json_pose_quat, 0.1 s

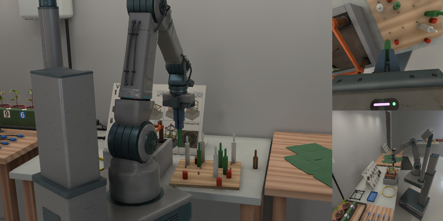R 424 164 943, 1 0 -100, 29 -96 0, 6. Base. Camera -651 -845 1367, 69 69 -24, 70 -71 -3
{"arm": {"position": [0.424, 0.164, 0.943], "rotation": [0.001, 0.989, 0.147, 0.006], "gripper": 0.006}, "base": [0.000, 0.000, 0.000]}

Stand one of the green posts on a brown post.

{"arm": {"position": [0.373, 0.172, 0.980], "rotation": [-0.001, 0.988, 0.156, 0.002], "gripper": 0.000}}
